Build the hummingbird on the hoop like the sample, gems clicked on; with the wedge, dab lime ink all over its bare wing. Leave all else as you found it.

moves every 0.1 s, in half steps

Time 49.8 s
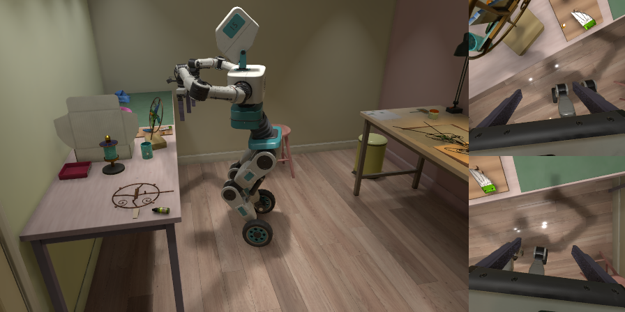C525 R425668814500600500515500599128e465612877 L421658715500600500515500599128e450602647

hold
R500496500 L500496500
R500486500e500486500 L500486500e500486500
R500472500e500472500 L500472500e500472500
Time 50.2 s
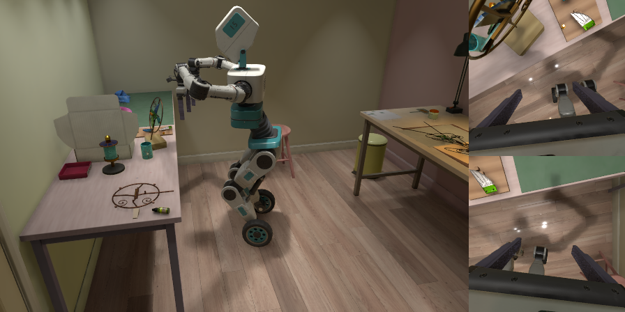C525 R425665814500600500515500599128e465611877 L421655715500600500515500599128e450601647

R500460500e500462500 L500462500e500462500
R500452500e500456500 L500452500e500458502
R500452500e500456500 L500452500e500458502
R500462500e500462500 L500460500e500462500
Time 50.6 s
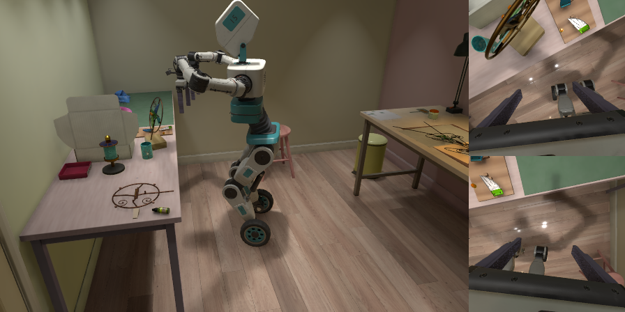C525 R425655814500600500515500599128e465602877 L421645715500600500515500599128e450592647

R500464500e500464500 L500464500e500462500
R500462500e500462500 L500462500e500462500
R500464500e500462500 L500464500e500462500
R500464500e500464500 L500464500e500462500
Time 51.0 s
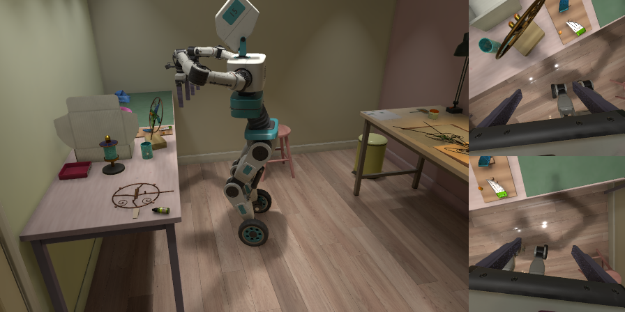C525 R425647814500600500515500599128e465593877 L421637715500600500515500599128e450584647

R500464500e500464500 L500464500e500462500
R500462500e500462500 L500462500e500462500
R500462500e500462500 L500462500e500462500
R500462500e500462500 L500462500e500462500
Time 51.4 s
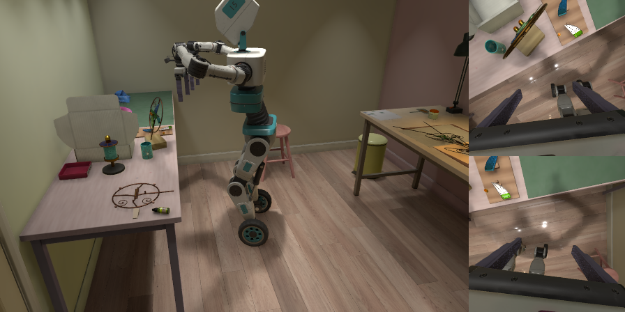C525 R425639814500600500515500599128e465585877 L421629715500600500515500599128e450575647

R500464500e500462500 L500464500e500464500
R500468500e500464500 L500468500e500466500
R500478500e500470502 L500478500e500470498
R500490500 L500490500
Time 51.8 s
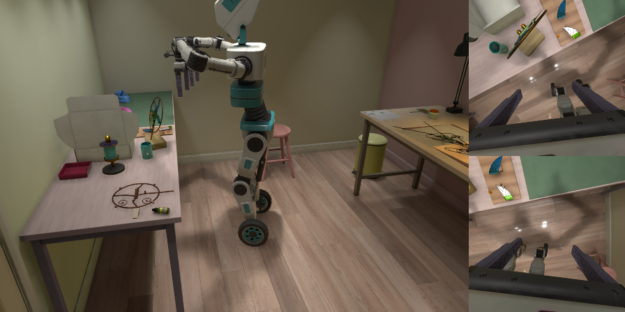C525 R425633814500600500515500599128e465577877 L421623715500600500515500599128e450568647

hold
hold
L500498500
hold
R498498500 L498498498500498502500
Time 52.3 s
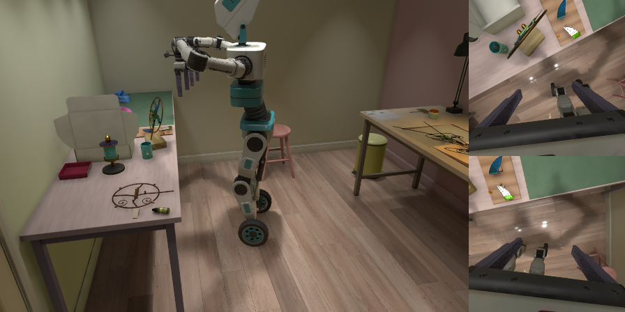C525 R425633814500600500515500599128e465577877 L421623715500600500515500599128e450567647

R486496498498494506500 L486496492496488506500
R472494492498486512500 L472494482494474512500
R456492487496474522500 L460492473490456522500
R440490483496464532500 L452490467490440530500
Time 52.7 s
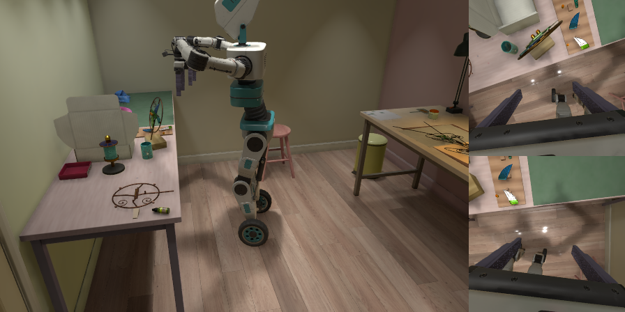C525 R420632813491600498504503600128e465577877 L416622711491599494495505600128e451566647

R434488483497460538500 L448488467491434534500
R438486483499462538500 L449486465493438536500e502484504
R450488485500472528500 L456488471496452530500
R466490489500484518500 L470492480500468522500
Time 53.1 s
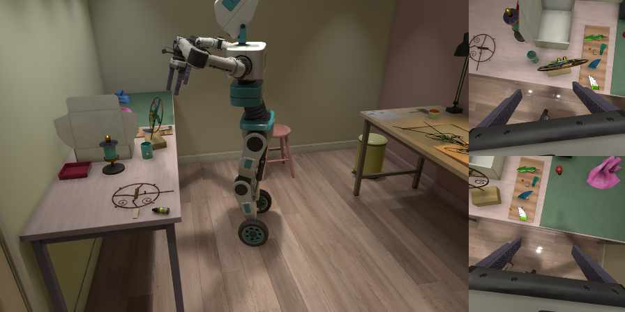C525 R407629809468594491476501597128e466579879 L405619704472594481451503587128e451564647

R482496494500494510500 L484496488500484512500
hold
R500500502500500500500
hold
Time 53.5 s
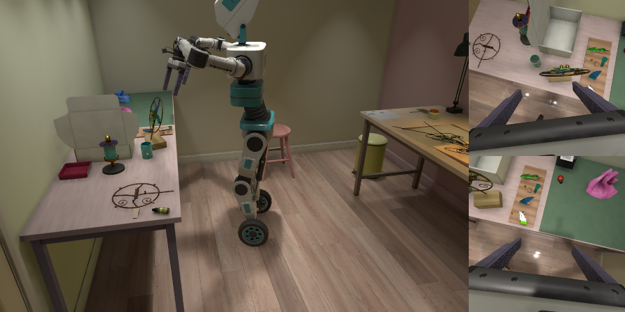C525 R404629808464593490473500596128e466579879 L403619703469593479445500583128e451564647

hold
R514500518 L502498520500506498460
R527498538 L505496546500514498460
R541498565500500498500 L511492576500528496460
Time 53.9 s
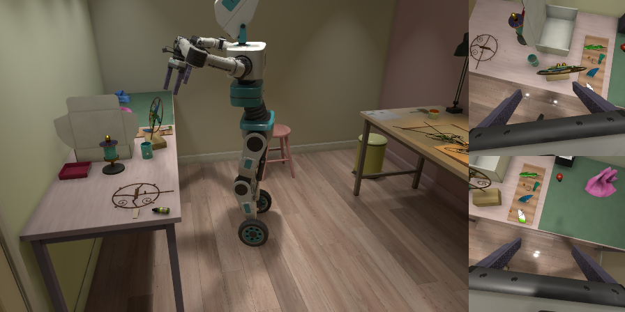C525 R407628813464593490473500596128e470579882 L404618707468593481449500586128e449563650

R551498583500500496500 L513492598502540496500e469476546
R557498589500500496500 L514492610502546496460
R555498585502500496500 L514490612502550496462
R545498567502500496500 L514490610502550498500
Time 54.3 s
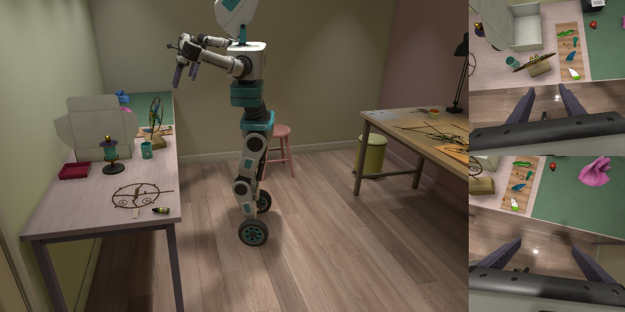C525 R419628831466593490473500596128e489582894 L407616731467594492480501598050e441558662

R529498546 L512492602502544500500
R516498524 L511494580502532500500e481484546
L507496554502518500500
L504496526502508500500
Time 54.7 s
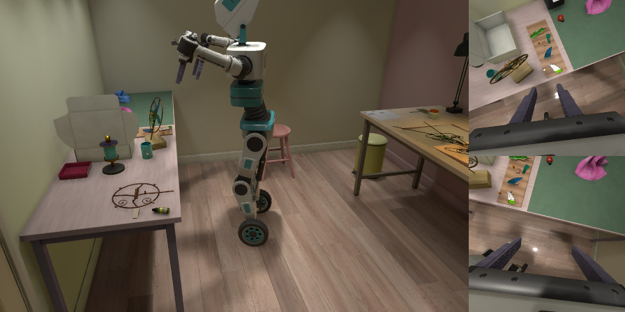C525 R423628838467594491473500596128e496583896 L409615748466594501505501600050e437555672

R498500498
L500500500
hold
B500500501
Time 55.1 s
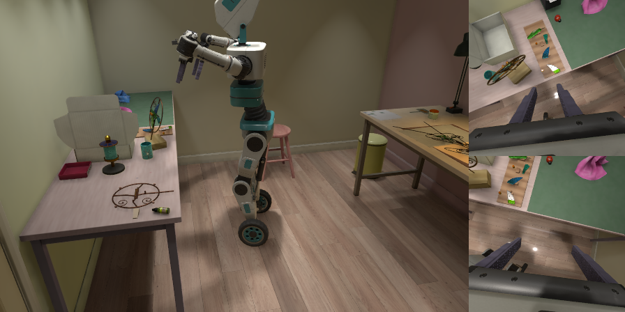C525 R423628837467594491473500596128e496583896 L410614749466594502506500600050e436555673

B502500508
B507500521
B512500537
R496502498 L496502498 B515501550
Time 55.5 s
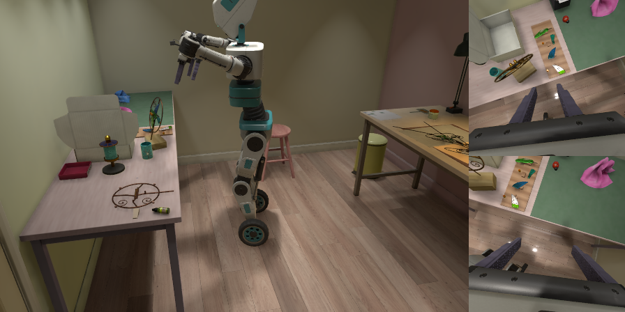C525 R414628830468594488466500594128e485583895 L407614741466594499498500600050e439555668

L498502496 B518501560
R500500496 B520501567
B522501570
B521502569
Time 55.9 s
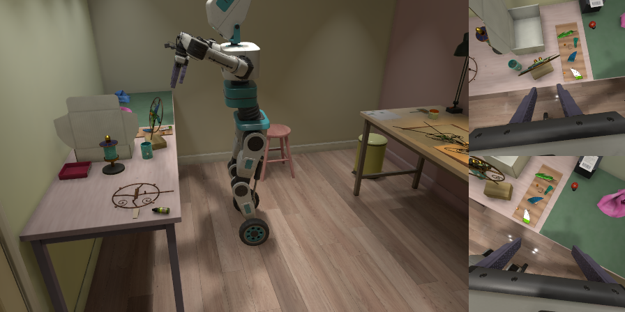C525 R393628806471594482447500585128e450583885 L405615718467594492478500598050e451555654

B520502564
B517501557
B514500546
B509500532
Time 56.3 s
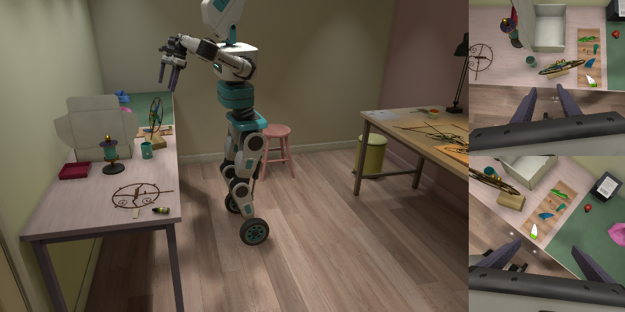C525 R380628785474594478434500575128e421583871 L406615700469594487462500593050e463555643

R500498504 L500498502 B505500517
B505500505
L500498504 B515500499
B531500499
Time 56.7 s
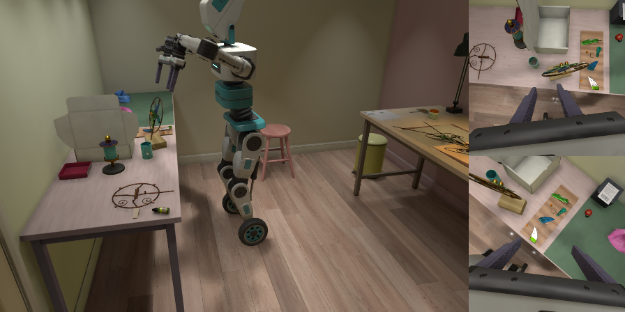C525 R376627782474594477433500574128e415583868 L403614698468594486461500592050e462555641

R494504498 B545500500
B552500500
B551500500
B544500500
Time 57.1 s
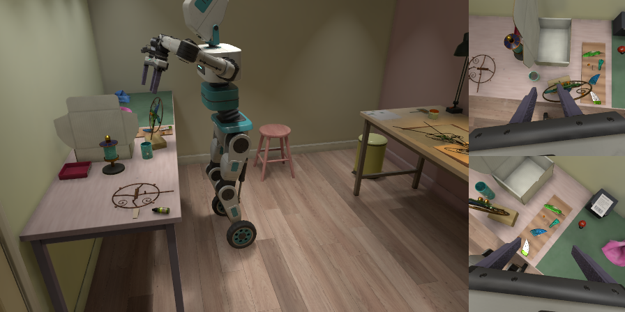C525 R354628775475594477433500574128e395583861 L381615690469594487461500592050e442555635

B532500500
B516500499
B504500495
B503500483
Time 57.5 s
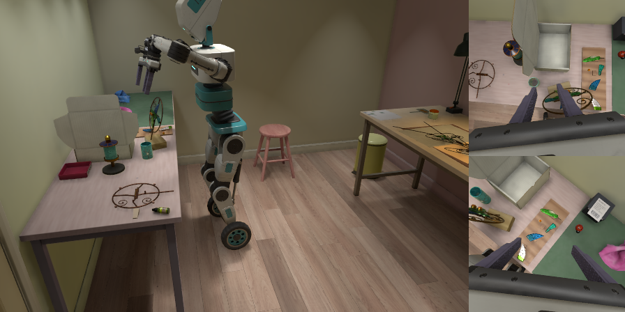C525 R348628774474594477434500575128e387583859 L375614689469594487462500592050e433555632

B508500468
R496502502 B513500455
B517499444
R502500502 L500500502 B519499435
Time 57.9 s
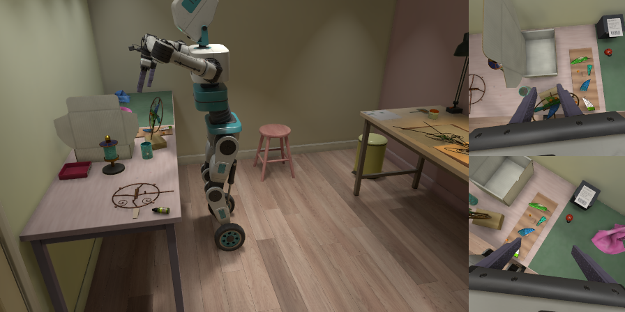C525 R348628791471594481446500584128e397583867 L361614703467594492476500597050e413555637

L500500504 B521499430
R500502502 B521499429
B520498431
B518498437
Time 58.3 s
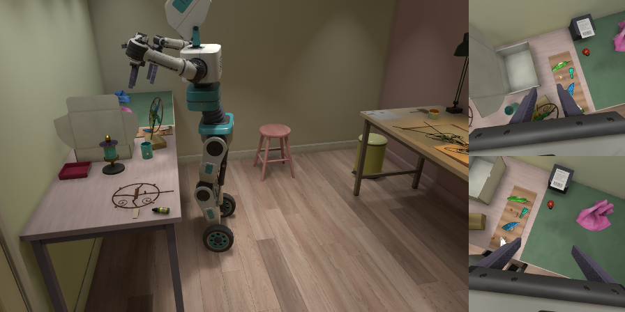C525 R351628815468594488465500594128e416583879 L345615726466594499497500600050e382555650

B516499445
B513500456
R498498498 B509500470
B504500485
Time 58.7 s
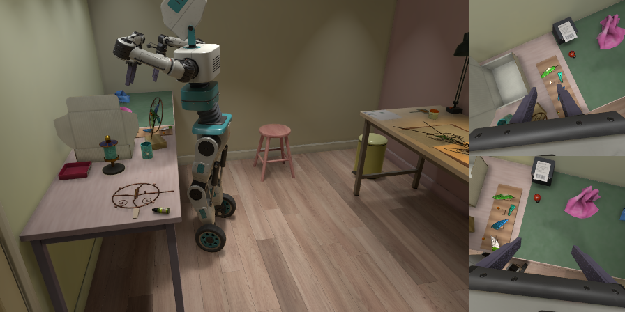C525 R354628827467594492476500597128e429583884 L338615740466594503509500600050e363555662

R500500496 L502498496
R500500496
L500500498
hold
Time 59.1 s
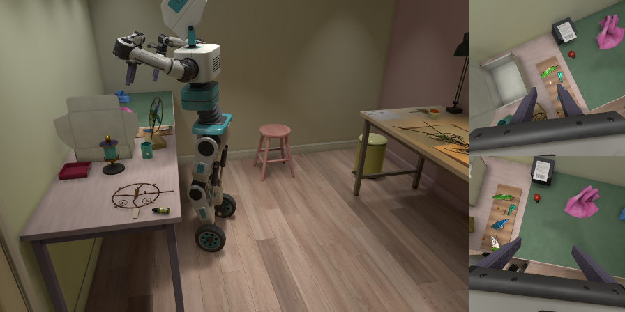C525 R354628827467594492476500597128e429583884 L338614739466594503509500600050e363555662

hold
hold
L500504500
L504522504500500498500
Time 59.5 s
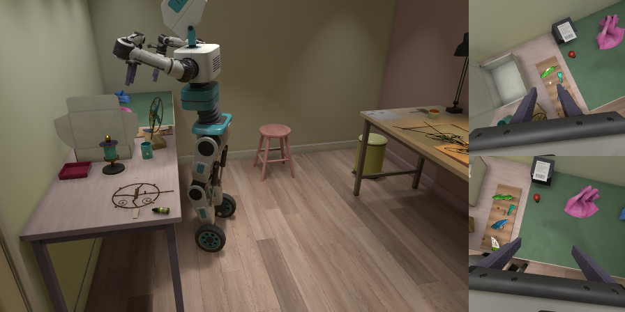C525 R354628827467594492476500597128e429583884 L338615740466594503509500600050e363555662

L508544510500502494497
L514576518498508486500
L522602524496512478500
L524616526496512474500e470554530
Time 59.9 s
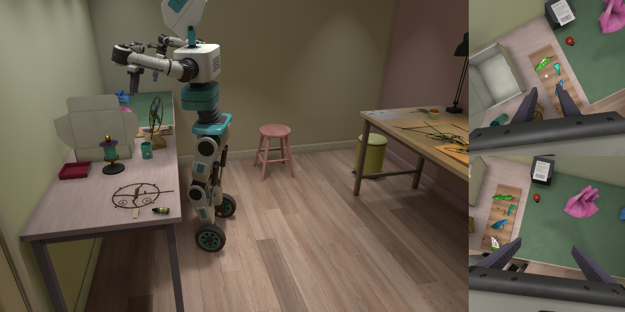C525 R354628827467594492476500597128e429583884 L342634744479598503515501599047e358563666

L526620528498512474500e474556528
L526622528500512474500
L526622528500512474500
L526620528500514474500
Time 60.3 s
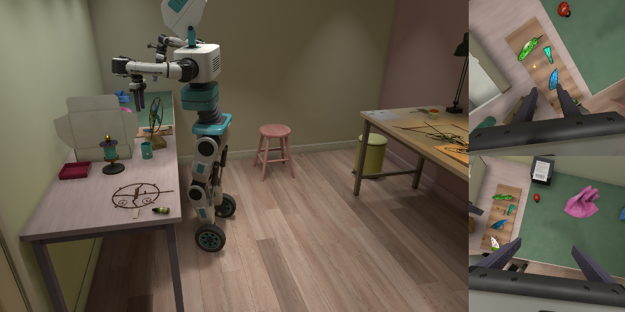C525 R354628827467594492476500597128e429583884 L348661750499600503524498597047e352577674

L526616526502514474500
L522602522502510478500e494566530
L516584518502508484500e498550528
L510564512
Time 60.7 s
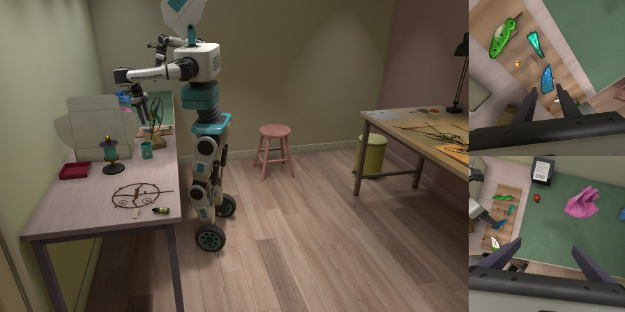C525 R354628827467594492476500597128e429582884 L352682755515599503531493595047e350592681

L506546508
L502522504
L500506500
hold
hold
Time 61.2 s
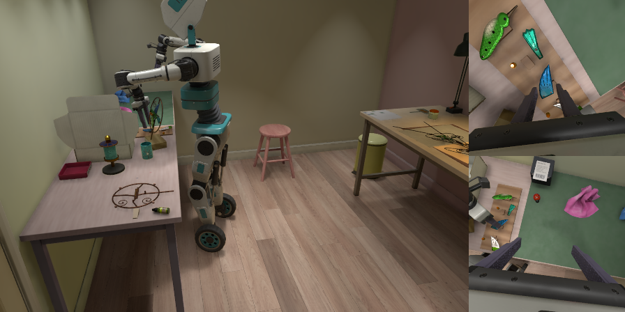C525 R354628827467594492476500597128e429582884 L352686755514599503531492595047e351596682

hold
L500516500
L500532500
L500536500
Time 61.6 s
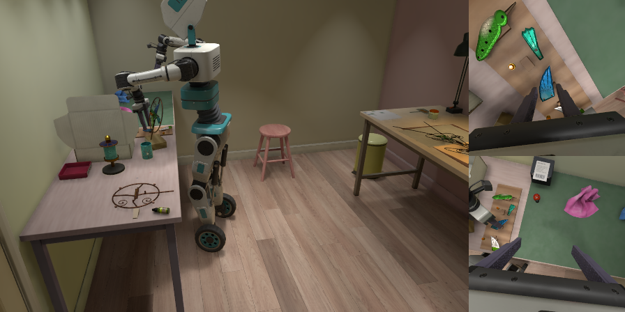C525 R354628827467594492476500597128e429582884 L352691755514599503531492595047e351598683

L500528500500500500496
L500516500
L500506500
L500500500500500500496
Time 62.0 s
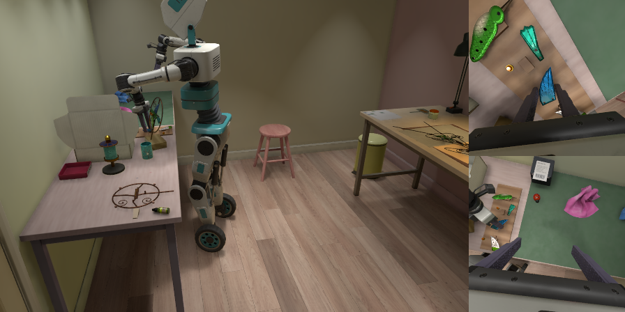C525 R354628827467594492476500597128e429582884 L352694755514599503531492595040e351600684

L500500500
L500500500500500500496
hold
L500500500500500500496
L500496500
L500478500
L500454500
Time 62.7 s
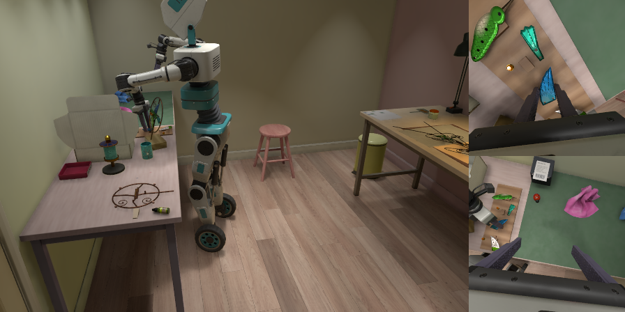C525 R354628827467594492476500597128e429582884 L352692755514599503531492595039e351599683

L500422500e494450492
L498394500500500500500
L498380500506498508500
L494376500514498518500
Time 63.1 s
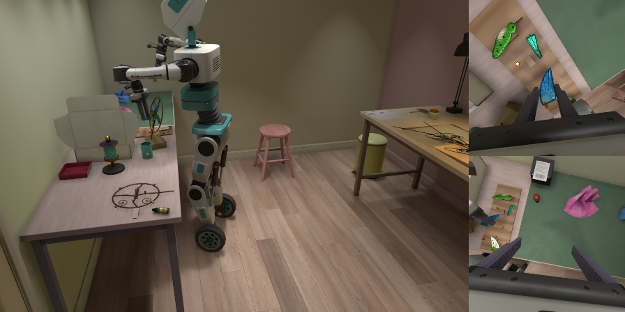C525 R354628827467594492476500597128e429583884 L352670756511599505531491595039e351587679

L490378496522496532500
L482378494529494544500e529434420
L462382499535492553500e535444423
L442386509535492557500e533460438
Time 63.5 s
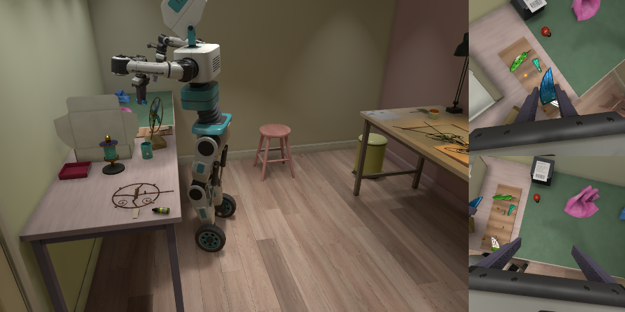C525 R354628827467594492476500597128e429583884 L347644755479594526531481593039e356573662

L424392519529492554500e525468462
L412396525525492550500
L410396517521492546500
L414394501517492544500
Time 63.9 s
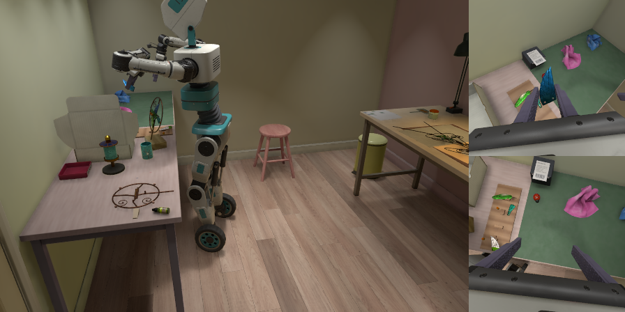C525 R354628827467594492476500597128e429583884 L329620759444572541534475591039e360568656

L422398473507492536500e522480470
L433406445500490528500e531476462
L441422419490490518500e537480455
L445440401484488512500e541486451
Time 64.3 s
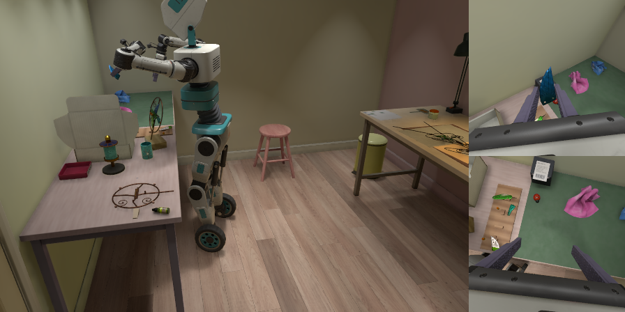C525 R354628827467594492476500597128e429583884 L314599748428558537533482593039e367564648

L452458389480488510500e543496451
L456472381478486510500e543504451
L462482375476486508500e543510451
L470490372476486506500e543518453
